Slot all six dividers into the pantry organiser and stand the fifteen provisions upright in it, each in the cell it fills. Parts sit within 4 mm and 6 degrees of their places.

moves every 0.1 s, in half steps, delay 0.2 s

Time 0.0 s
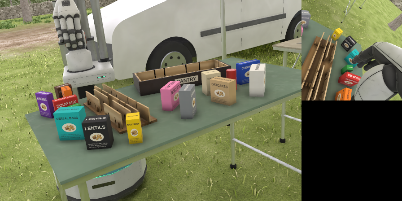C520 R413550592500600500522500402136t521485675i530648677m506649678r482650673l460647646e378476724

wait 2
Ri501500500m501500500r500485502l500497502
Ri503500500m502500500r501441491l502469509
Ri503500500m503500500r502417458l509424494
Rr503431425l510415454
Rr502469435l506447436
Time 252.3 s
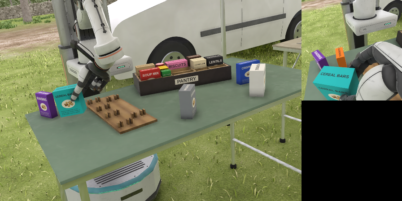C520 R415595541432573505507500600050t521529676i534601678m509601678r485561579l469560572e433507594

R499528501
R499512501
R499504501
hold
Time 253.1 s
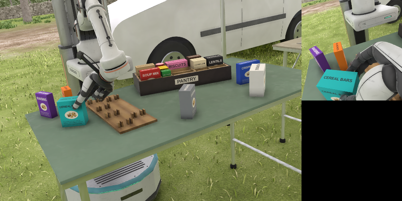C520 R415602541430571505507500600050t521529676i534600678m509601678r485561579l469560572e435513592

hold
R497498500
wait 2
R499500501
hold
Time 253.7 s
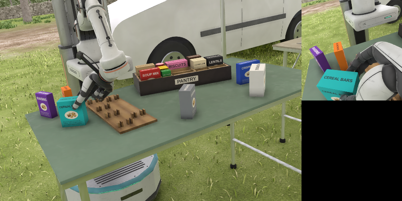C520 R414602541430571505507500600050t521529676i534600678m509601678r485561579l469560572e434513592

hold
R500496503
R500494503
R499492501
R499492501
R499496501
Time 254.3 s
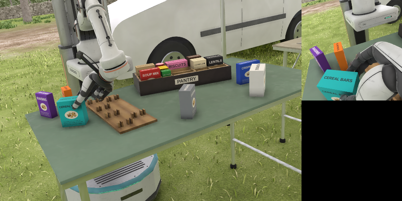C520 R414602541430571505507500600050t521529676i534600678m509601678r485561579l469560572e434512592

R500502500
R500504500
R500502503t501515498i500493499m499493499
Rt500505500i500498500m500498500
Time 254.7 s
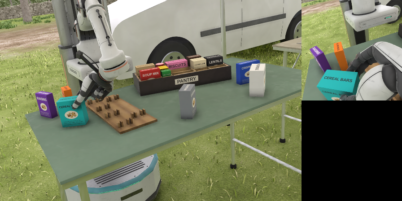C520 R414602541430571505507500600050t521529676i534600678m509601678r485561579l469560572e434513592

Rt500499500i500501500m500501500
Rt500499500
Rt500499499i500502499m500502499
Rt500498500i500502500m500502500
Rt500495500i500507500m500506500r500499502l500499502
Rt500492500i500510500m500509500l500500504
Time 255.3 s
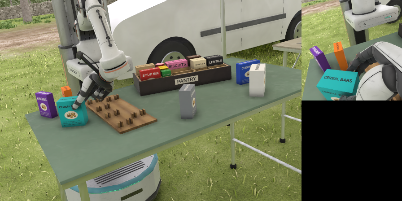C520 R414602541430571505507500600057t521526676i534604678m509604678r485561579l469560572e434513592

Rt500495500i500508500m500507500r500497508l500498505
Rt500498500i500503500r500498505l502497508
Rr501496506
R501490501r501498505l501498504
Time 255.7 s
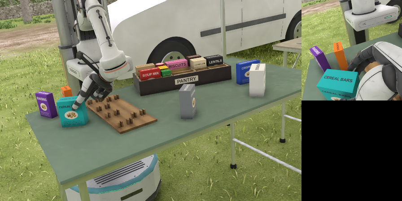C520 R414602541430571505507500600072t521520676i534613678m509612678r486558586l469557579e434513592

R504478502l500500503
R510460502r500500503
R513446502r499501502l501500502
R514440500r499501502
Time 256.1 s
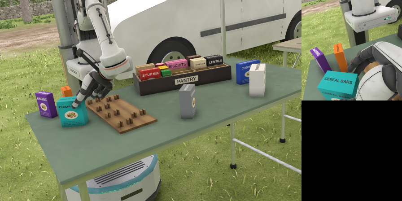C520 R416598541430571505507500600071t521520677i534612678m509612678r487556591l469556584e435511593

R514440500
R510444502499500496500r500501501
R503454503499500487500
R494468503499500479500
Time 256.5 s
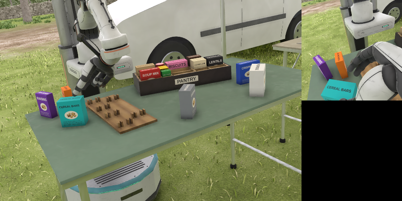C520 R419585540431572504507500600071t521520677i534612678m509612678r486557593l470555585e435505596

R489478503498502472500
R484484504498502466500
R483486502498500463500
R483486502498500463500
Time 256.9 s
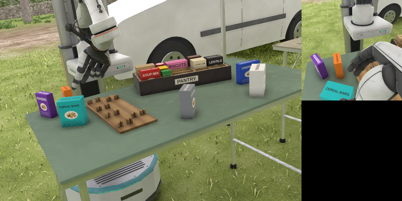C520 R418580540448585503507500600071t521520677i534612678m509612678r486557594l470555585e429496600

R483486502498500463500
R482486504498500463500
R482488504497500465500
R483488502497500465500
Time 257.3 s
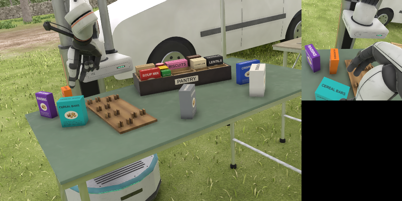C520 R416578541473596502507500600071t521520677i534612678m509612678r486557594l470555585e421488604

R484490504497500467500
R489494503499500476500
R493494504499500484500
hold
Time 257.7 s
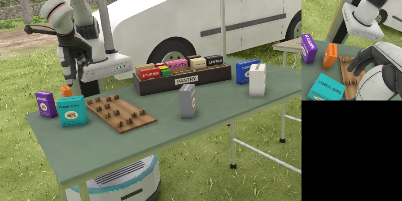C520 R414577541497600500507500600071t521520677i534612678m509612678r486557594l470555585e414484606

hold
hold
R499502501500490500500t500498500i500503500m500503500
R496504501500478500500t500492500i500508500m500509500
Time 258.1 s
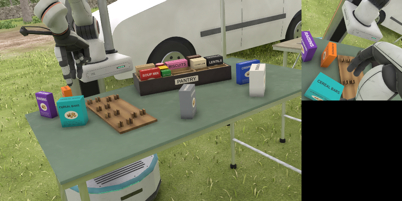C520 R414577541500600500507500600071t521520677i534612678m509612678r486557594l470555585e413484607

R491508503500460500500t500487500i500514500m500514500
R489510503500446500500t500483500i500516500m500516500
R490512501500438503500i500512500m500512500
R490514501500434503500
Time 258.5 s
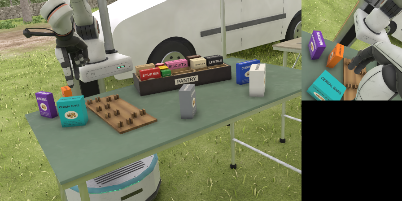C520 R412579541501600500479500598098t521507677i534627678m509627678r486557594l470555585e415483608

R490514504500434503500
R489512503499434501500
R489512503500434500500
R489514503500434503500
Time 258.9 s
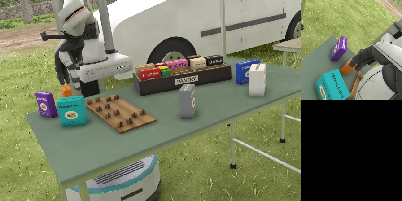C520 R410582541501600500434501575111t521500677i534633678m509633678r486557594l470555585e420478614

R487514501500434503500
R490514501499436501500
R489516503499440501500
R491520503499448501500
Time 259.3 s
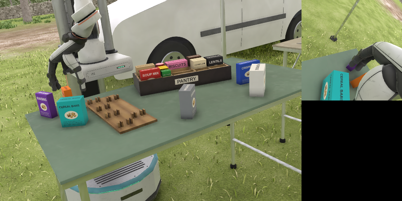C520 R407586541500600501406500534111t521500677i534633678m509633678r486557594l470555585e421471623

R494520503499466501500
R497516503499484499500
R499508501499494499500
R499502501
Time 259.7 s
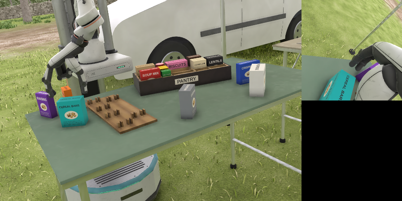C520 R406590541500600501400500506111t521500677i534633678m509633678r486557594l470555585e420468627

hold
hold
R499502501
R499508501
R500516503
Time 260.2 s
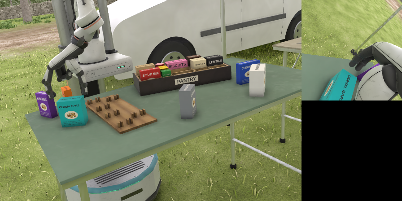C520 R406591541500600500400500505111t521500677i534633678m509633678r486557594l470555585e420468627

R500524503t501503500i500499500m500497500
R500526503i499500500m500499500
R499524501t501509501i499497500m500496500r500500498l500500498
R499518501t500501500i500497500m500498500r500500501l500500499
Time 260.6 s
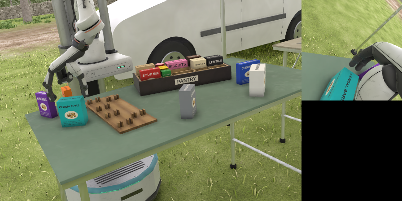C520 R406595541500600500400500505109t521502677i534632678m509631678r486557594l470555585e421470625

R500512503t500506500i500498500m500496500r500500499l500500499
R500504503t499498500i500499500m499500500r500500501l500500501
hold
R499498501t500496500m500501500
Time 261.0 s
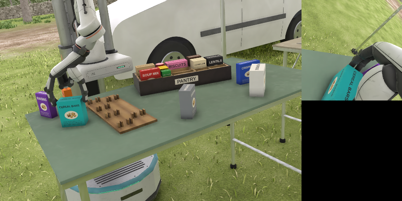C520 R406599541500600500400500505101t522507677i534630678m509628678r486557593l470555584e421471623

Rt500503500i500496500m500495500
Rt500503500
Rt500503500i500496500m500495500
Rt500503500i500496500m500495500
Ri500496500m500495500
